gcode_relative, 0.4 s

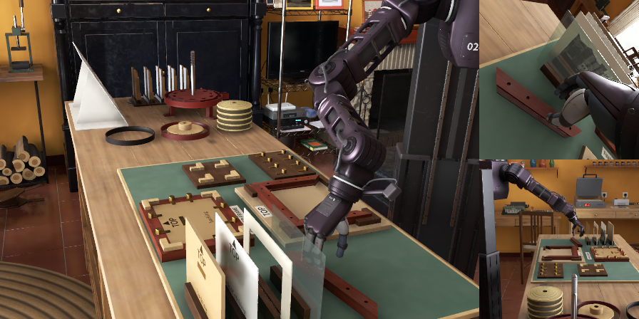R 550 -333 75, -9 10 -99, 66 -74 -14, 38, tips 12 14 104, 20 64 105, 5 64 105, -8 33 55, -18 33 50. Base. Camera 1377 -367 568, -92 -15 -35, -17 99 2

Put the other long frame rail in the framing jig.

G91 G1 X-1.0 Y7.6 Z-16.0 A0.1 B0.0 C0.5 S37.9
